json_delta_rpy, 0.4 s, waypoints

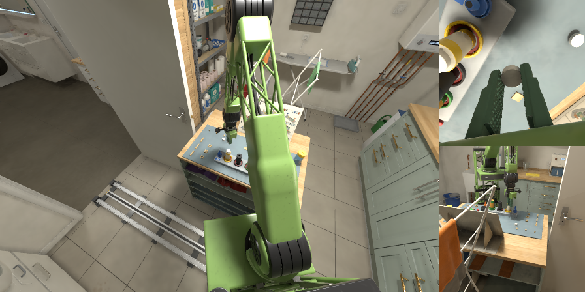R 702 21 964, 1 0 -100, 97 26 1, 22. Base. Head -8 50. Camera 16 184 1759, 64 -9 -77, -14 -99 0

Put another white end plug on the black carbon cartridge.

{"arm": {"position": {"x": -97.1, "y": -35.8, "z": 19.9}, "rotation": {"roll": -0.1, "pitch": 0.4, "yaw": 0.1}, "grip": 0.00}, "base": {"forward": -0.1, "left": -0.1, "turn_left": 0.0}, "head": {"pan": 0.1, "tilt": 0.0}}
